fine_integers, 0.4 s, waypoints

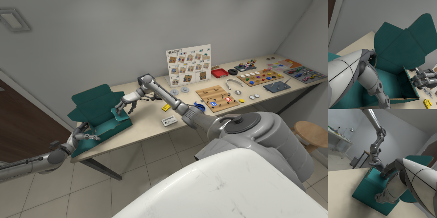R 614 -81 81, -4 58 -82, -6 81 58, 56, tips 13 15 134, 25 87 135, 7 86 135, -11 43 71. L 614 98 64, 5 -96 -27, -98 -11 19, 104, tips 6 35 118, 25 -133 120, 6 -133 121, -11 -135 116. Base. Camera 118 -44 626, 54 -36 -76, -56 -83 0
61437,-8093,8129,1017,-29734,-9489,5600,1266,1452,13410,2549,8728,13540,693,8617,13457,-1090,4340,7131,61413,9794,6373,15494,-12013,9810,10370,610,3495,11803,2457,-13349,11971,618,-13334,12068,-1102,-13544,11627,0,0,0

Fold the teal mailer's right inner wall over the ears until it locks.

61379,-6544,6670,969,-30872,-5204,5631,1279,1436,13411,2550,8656,13539,693,8686,13538,-1089,4338,7159,61451,9699,5921,15393,-12087,9934,10370,713,2911,12175,2460,-13161,12119,660,-13301,12081,-1102,-13442,11627,-1,1,4
